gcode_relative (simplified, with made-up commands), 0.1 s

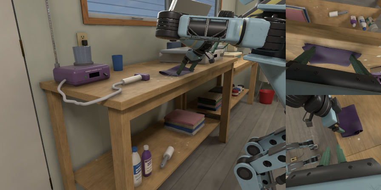R 390 -74 979, 18 49 -86, 98 -12 14, 20. L 475 64 880, 58 -6 -82, 11 99 1, 110. Camera -20 1035 1064, 61 -74 -28, -78 -63 -4

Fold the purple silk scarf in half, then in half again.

T1 G91 G1 X0.0 Y0.0 Z0.0 A0.0 B0.0 C0.0 S20.9
T2 G91 G1 X0.0 Y0.0 Z0.0 A0.0 B0.0 C0.0 S110.0
